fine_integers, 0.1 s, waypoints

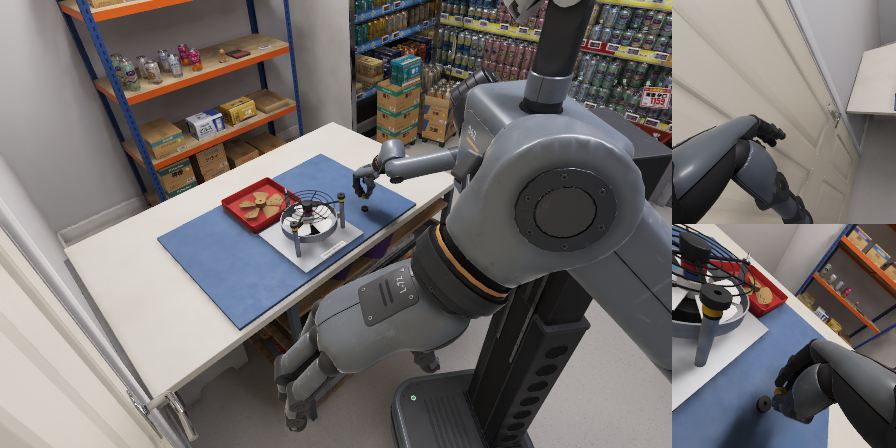R 259 -544 90, 0 1 -100, 66 -75 0, 9, tips 17 34 123, 25 59 125, 6 60 124, -13 40 59. L 429 416 616, 0 0 -100, -100 0 0, 96, tips 17 13 122, 29 -106 123, 6 -107 125, -18 -107 121. Base. Camera 459 601 946, -6 -76 -65, -99 12 -5
25935,-54372,8963,-29320,-11099,-102,919,1697,3367,12297,2457,5891,12455,560,5981,12416,-1329,4041,5877,42906,41644,61559,22214,-22210,-2,9600,1688,1270,12194,2906,-10601,12348,560,-10693,12458,-1799,-10700,12100,0,0,0

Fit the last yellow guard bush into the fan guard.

27919,-54621,13963,-28281,-13328,-47,0,1757,4086,12100,2453,5542,12357,560,5768,12316,-1328,4144,5714,42960,41598,61581,22216,-22213,-3,9600,1688,1270,12194,2906,-10601,12348,560,-10693,12458,-1799,-10700,12100,0,0,3
